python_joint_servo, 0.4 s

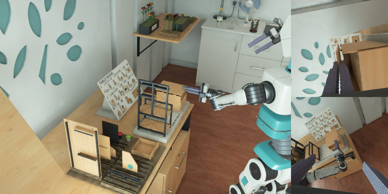R joints 97 47 -61 104 103 -72 -131, 504 -71 503, 38 65 -66, 35 -76 -55, 128. L joints 51 10 -78 49 -33 -89 -160, 686 299 169, 67 74 0, -1 2 -100, 5. Torso joints 380. Base. Camera -996 1180 1248, 80 -28 -52, -32 -95 2
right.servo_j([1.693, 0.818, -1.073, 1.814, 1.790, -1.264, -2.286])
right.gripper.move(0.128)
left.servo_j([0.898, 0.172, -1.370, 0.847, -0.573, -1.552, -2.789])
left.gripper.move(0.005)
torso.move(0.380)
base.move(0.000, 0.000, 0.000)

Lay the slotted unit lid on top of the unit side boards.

right.servo_j([1.693, 0.817, -1.073, 1.812, 1.789, -1.264, -2.286])
left.servo_j([0.896, 0.151, -1.378, 0.798, -0.572, -1.535, -2.799])
left.gripper.move(0.000)
